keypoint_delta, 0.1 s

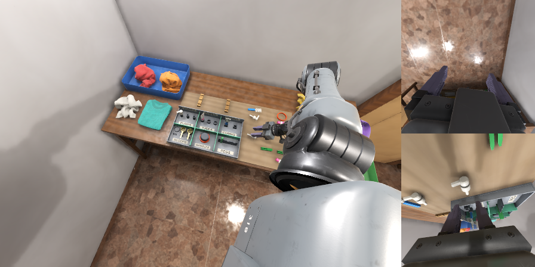R 332 849 414, -59 76 29, -41 3 -91, 36. L -316 751 -343, 0 100 0, -87 0 49, 94. Base. Camera 930, 0 90 43, 100 0 0

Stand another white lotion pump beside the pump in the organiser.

R504515500499501497497498498 L500500500
